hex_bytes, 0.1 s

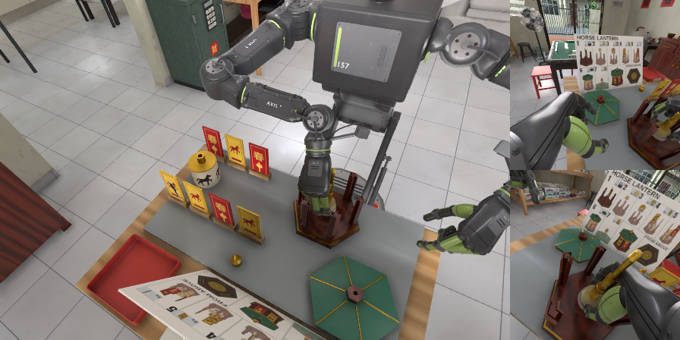R 136 649 422, 24 97 -6, -36 3 -93, 32, tips 15 22 124, 23 69 125, 6 69 125, -10 43 56, -22 42 51. L 312 568 290, -56 76 33, 50 -1 87, 34, tips 15 -13 124, 15 -80 125, 6 -44 74, -10 -40 66, -21 -39 60. Base. Camera 732, -6 76 64, 100 8 0

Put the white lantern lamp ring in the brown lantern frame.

7FD80180C800800800D3080080080080B80C806800800800800800800800800800800800800800800800A61800800800800800800800800800800800800800800800800800800
